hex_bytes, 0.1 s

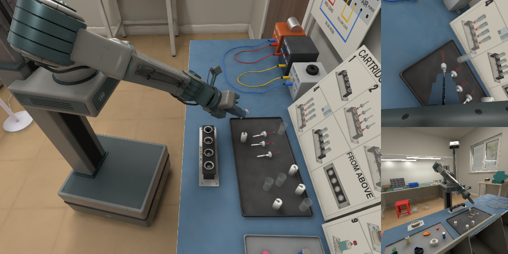R 144 568 541, 75 65 11, 61 -64 -47, 1. Base. Camera 652, -3 76 65, 100 4 0

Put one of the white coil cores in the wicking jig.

7F47F67B880684A63EFFF800800800
